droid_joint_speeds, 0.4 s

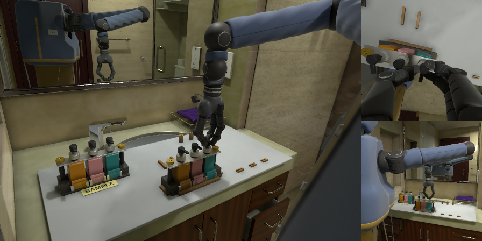R joints 117 65 -125 128 -76 1 -116, 564 -413 971, 1 -2 -100, -7 -100 2, 10, tips 0 -16 175, 15 16 177, -15 17 177. Torso joints 732. Base. Camera 133 241 1348, 61 -70 -37, -74 -67 6

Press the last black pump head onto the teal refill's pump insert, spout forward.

[0.03, 0.01, 0.02, 0.02, -0.04, 0.03, 0.01, 1.00, 0.000, 0.000, 0.000, 0.000, 0.000, 0.000, 0.000, 0.000, 0.000, 0.001, 0.000, 0.000, 0.000]
